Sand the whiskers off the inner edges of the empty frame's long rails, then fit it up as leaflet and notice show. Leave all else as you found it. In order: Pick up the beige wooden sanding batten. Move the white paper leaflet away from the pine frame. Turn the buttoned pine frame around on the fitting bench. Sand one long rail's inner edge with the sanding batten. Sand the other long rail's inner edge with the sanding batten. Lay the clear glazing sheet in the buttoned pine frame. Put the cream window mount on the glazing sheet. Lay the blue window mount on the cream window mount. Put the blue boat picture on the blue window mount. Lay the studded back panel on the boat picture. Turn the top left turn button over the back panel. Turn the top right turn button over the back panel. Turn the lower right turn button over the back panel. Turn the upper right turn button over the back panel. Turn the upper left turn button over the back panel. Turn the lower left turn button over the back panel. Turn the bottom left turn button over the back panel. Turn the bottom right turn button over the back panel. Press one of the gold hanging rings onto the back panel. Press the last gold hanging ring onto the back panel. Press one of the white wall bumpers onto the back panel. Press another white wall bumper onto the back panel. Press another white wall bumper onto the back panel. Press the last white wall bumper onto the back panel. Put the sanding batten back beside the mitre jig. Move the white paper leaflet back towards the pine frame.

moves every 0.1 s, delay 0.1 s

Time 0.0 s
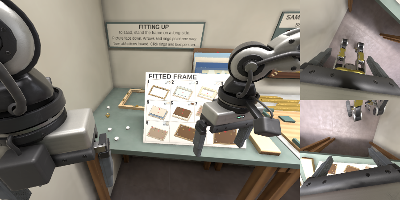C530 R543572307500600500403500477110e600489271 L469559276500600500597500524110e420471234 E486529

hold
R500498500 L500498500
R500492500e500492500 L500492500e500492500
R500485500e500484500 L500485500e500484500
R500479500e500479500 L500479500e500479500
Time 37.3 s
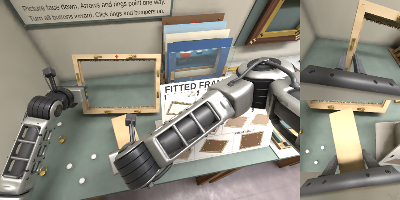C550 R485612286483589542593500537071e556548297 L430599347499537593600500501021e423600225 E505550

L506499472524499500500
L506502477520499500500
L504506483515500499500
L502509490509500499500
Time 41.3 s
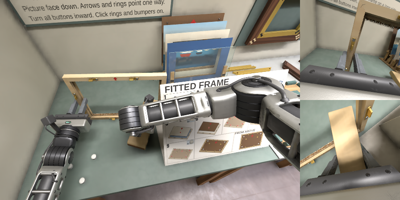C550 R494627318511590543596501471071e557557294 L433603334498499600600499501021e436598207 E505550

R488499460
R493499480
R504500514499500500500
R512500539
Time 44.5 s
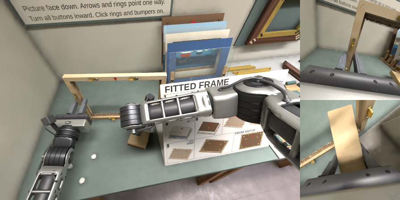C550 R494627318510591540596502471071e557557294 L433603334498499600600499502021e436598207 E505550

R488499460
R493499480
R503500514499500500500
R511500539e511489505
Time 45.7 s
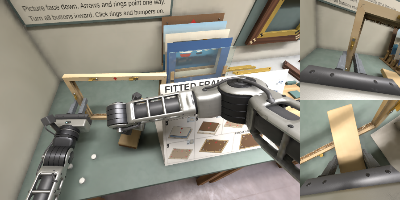C550 R482627319507591540599500483071e548557294 L433603334498499600600499502021e436598207 E505550

R463501497499465499500
R467501499499462499500
R473501501499463499500
R478501503499466498500
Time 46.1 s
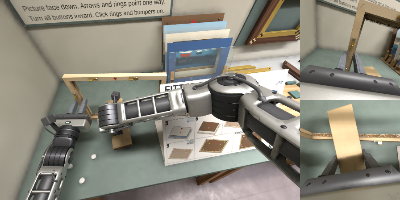C550 R467627318487591538594499534071e542555294 L433603334498499600600499502021e436598207 E505550

R483500505499473498500
R487500504499480498500
R492500503500488499500
hold
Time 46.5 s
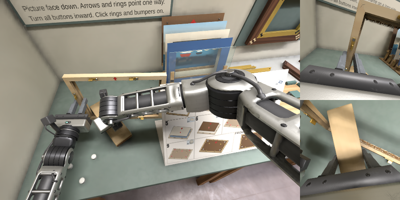C550 R460627320476592530576499565071e541553295 L433603334498499600600499502021e436598207 E505550

hold
R499500499
R500500497499499499500
R509500486498499498500
R518499475497500497500e514495504
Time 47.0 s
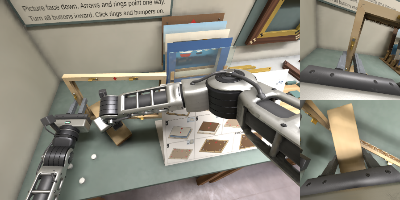C550 R460627319475592530575498566071e541553295 L433603334498499600600499502021e436598207 E505550

R517499477497499497500e512494504
R508500488
R494501505
R484501519
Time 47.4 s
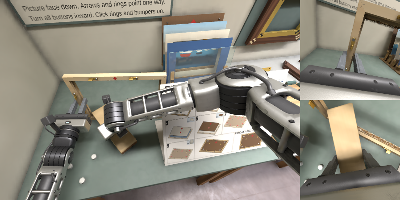C550 R465627312477593528575498566071e546551296 L433603334498499600600499502021e436598207 E505550

R482500519
R489500509
R504500493
R515499481
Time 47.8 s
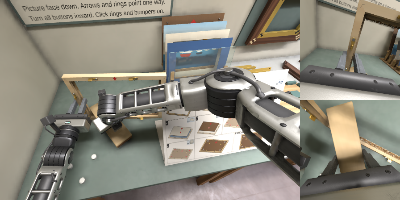C550 R461628317478594528576498565071e541552295 L433603334498499600600500502021e436598207 E505550

R516499480
R509499489499499499500
R495500507
R483500520
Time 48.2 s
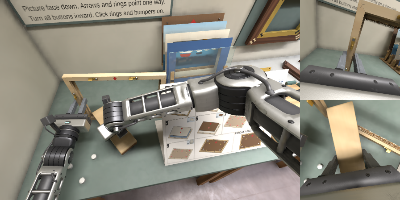C550 R465627312479594527575498567071e545551296 L433603334498499600600500502021e436598207 E505550

R482500519
R490499509
R505499493
R516499481
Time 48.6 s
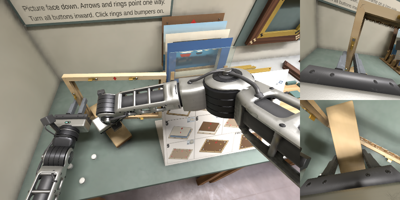C550 R460628318479594527575498566071e539552294 L433603334498499600600500502021e436598207 E505550

R516499481
R509499490499499500500
R495500507
R483501520
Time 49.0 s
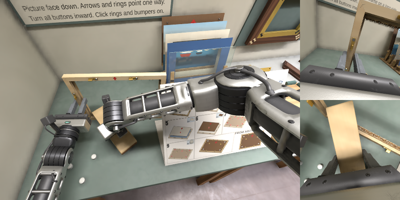C550 R465627312479594526575498567071e545551296 L433603334498499600600500502021e436598207 E505550

R482500519500500500500
R489499509
R504499492
R515499480
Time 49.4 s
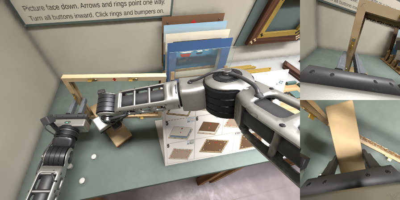C550 R462628317480594526576498565071e540552295 L432603334498499600600500502021e436598207 E505550

R516499480
R508499489
R495500507
R484500519
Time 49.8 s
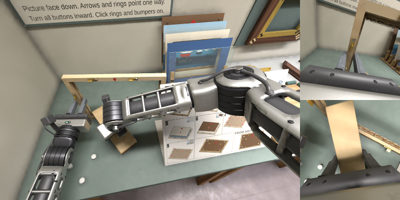C550 R465627312479594526575498566071e545551296 L433603334498499600600500502021e436598207 E505550

R482500518500500500500
R490500509
R504499493500499500500e505495502
R516498480
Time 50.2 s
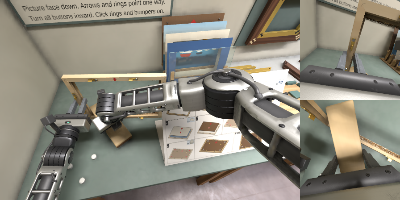C550 R461628318480594526575498566071e539552294 L433603334498499600600500502021e436598207 E505550

R516499480
R509500490
R495500507
R484500520
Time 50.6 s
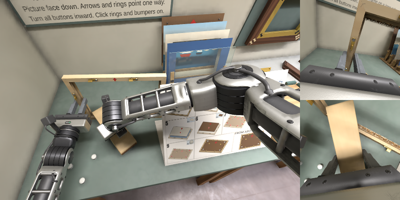C550 R465628312480595526575498566071e544551296 L433603334498499600600500502021e436598207 E505550

R482500519
R490500509
R505499493500499500500
R516499480
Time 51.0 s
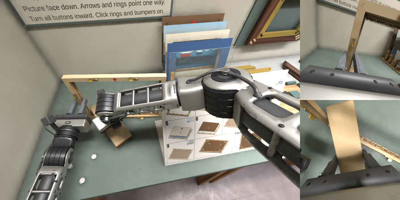C550 R460628318480595526575498566071e538552294 L433603334498499600600500502021e436598207 E505550

R516499481
R509499489499499500500
R495500507
R484500520
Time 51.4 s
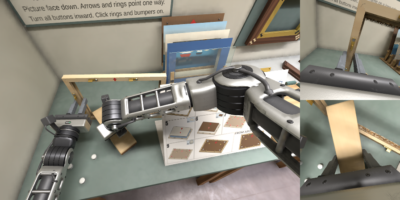C550 R465628312480595525575498567072e544551296 L433603334498499600600500502021e436598207 E505550

R483500519
R490500509
R505499493
R516499481
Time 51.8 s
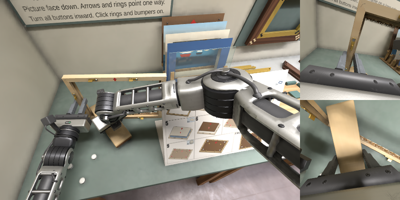C550 R460628318481595525575498566072e538552294 L433603334498499600600500502021e436598207 E505550

R517499481
R509500490
R495500507499500499500
R484500520
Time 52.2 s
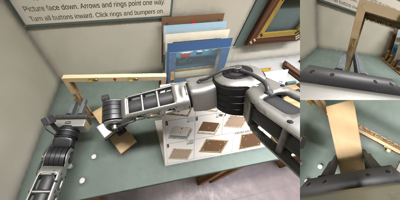C550 R465628312480595525575498567072e544551296 L433603334498499600600500502021e436598207 E505550

R483500519
R491500509
R505500493
R516499481
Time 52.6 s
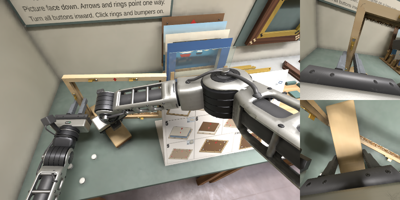C550 R461628317481595524575498566072e539552294 L433603334498499600600500502021e436598207 E505550

R517499481
R509499490
R494500507
R483500520
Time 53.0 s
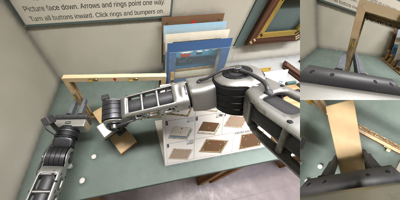C550 R465628312481595524575498566072e544551296 L433603334498499600600500502021e436598207 E505550

R483500519
R491500509500500500500
R505500493
R516499481e517494506
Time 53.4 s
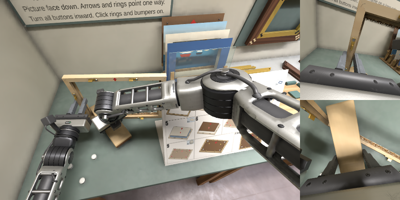C550 R460628318481595524575498566072e538552294 L433603334498499600600500502021e436598207 E505550

R517499481
R509499490
R495500507499500499500
R483500520
